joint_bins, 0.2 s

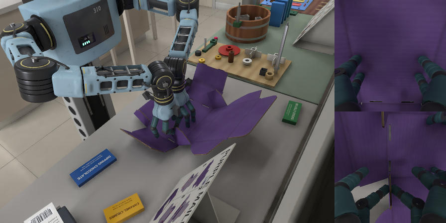R joints 94 25 -106 85 97 -73 -31, 510 -77 871, 1 7 -100, 2 100 7, 75, tips 18 -46 131, 19 46 131, -19 7 128, -19 -8 128. L joints 84 19 -103 87 -95 75 69, 464 32 815, 0 0 -100, 100 -2 0, 99, tips 18 57 131, 19 -58 131, -19 -58 131, -19 57 131. Torso joints 662. Base. Camera 903 -520 1486, -49 55 -67, 79 61 -8

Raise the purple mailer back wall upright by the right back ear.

127 135 126 143 122 133 138 172 128 128 128 128 128 128 128 128 128 128 128 128 128 128 128 128 128 128 128 218 128 128 128 128 129 128 128 128 128 128 128 128 128 128 128 128
